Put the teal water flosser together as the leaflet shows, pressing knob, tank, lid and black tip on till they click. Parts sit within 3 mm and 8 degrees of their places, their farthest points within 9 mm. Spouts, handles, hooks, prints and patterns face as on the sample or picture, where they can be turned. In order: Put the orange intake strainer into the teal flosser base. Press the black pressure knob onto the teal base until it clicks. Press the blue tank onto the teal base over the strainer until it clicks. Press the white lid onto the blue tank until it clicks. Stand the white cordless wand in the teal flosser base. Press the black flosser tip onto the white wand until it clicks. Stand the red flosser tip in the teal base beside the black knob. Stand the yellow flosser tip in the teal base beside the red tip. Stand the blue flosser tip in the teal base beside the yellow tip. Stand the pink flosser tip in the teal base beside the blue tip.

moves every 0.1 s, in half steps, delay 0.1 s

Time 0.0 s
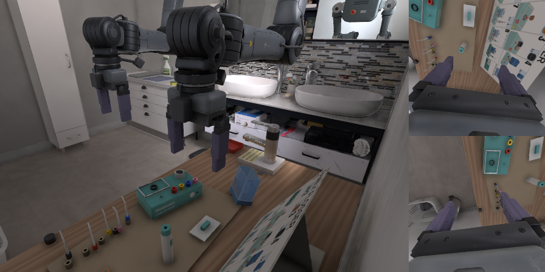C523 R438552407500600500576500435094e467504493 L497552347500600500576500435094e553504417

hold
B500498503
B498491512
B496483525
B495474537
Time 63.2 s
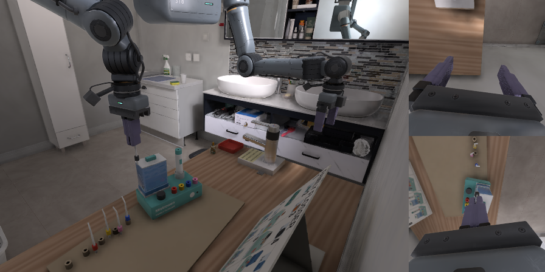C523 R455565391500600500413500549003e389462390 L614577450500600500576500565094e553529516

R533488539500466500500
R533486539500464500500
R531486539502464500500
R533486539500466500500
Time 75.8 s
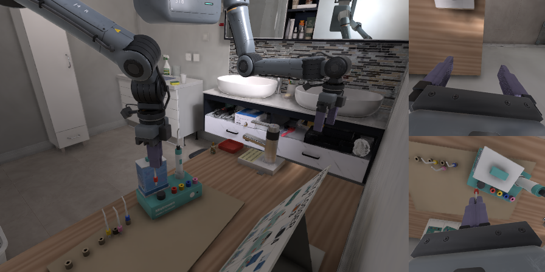C523 R468583390499600500534500594003e407472383 L614577450500600500576500565094e553529516

R528504527500538500500
R528506525500536498500
R524510522500536498500
R520516518500536500500e524518498
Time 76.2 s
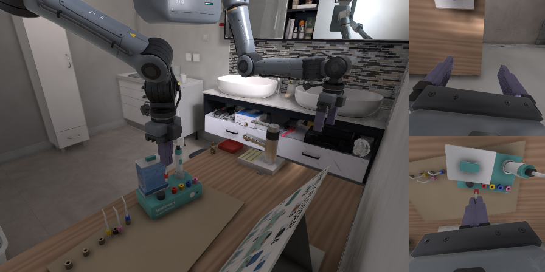C523 R474584396500600500560500580003e412476382 L614577450500600500576500565094e553529516

R514522512500530500500e522514498
R508524506500524500500
R502516502500514500500
hold
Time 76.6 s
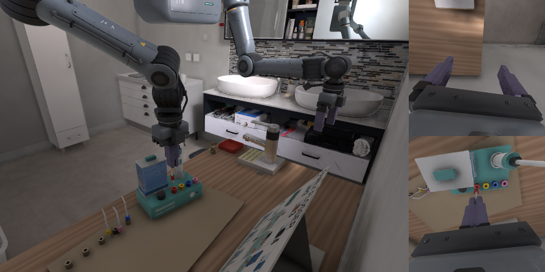C523 R478589399500600500578500563003e416480382 L614577450500600500576500565094e553529516

R500500500
hold
hold
R500506500500502500500
R500512500500504500500
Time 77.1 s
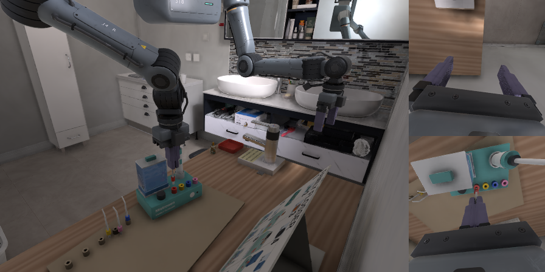C523 R478589399500600500578500563003e416480382 L614577450500600500576500565094e553529516

R500510500
hold
hold
R500502498
R502508496
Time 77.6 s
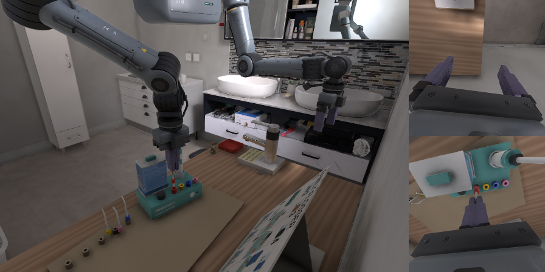C523 R478591399500600500579500561003e417481382 L614577450500600500576500565094e553529516

R502510498
R500512500
R500520502
R500526502
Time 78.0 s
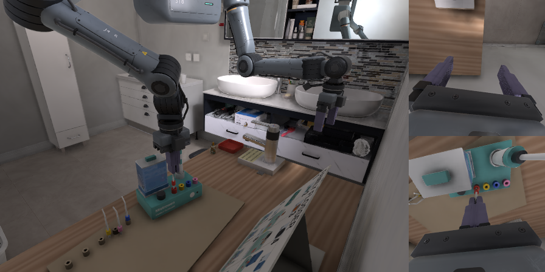C523 R478593398500600500579500561003e418483383 L614577450500600500576500565094e553529516

R500518500
hold
hold
R500504500500500500510
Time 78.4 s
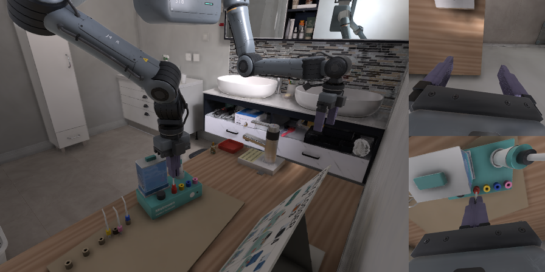C523 R478596398500600500579500561003e418484383 L614577450500600500576500565094e553529516

R500504500500500500505
hold
hold
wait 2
R500498500500500500511
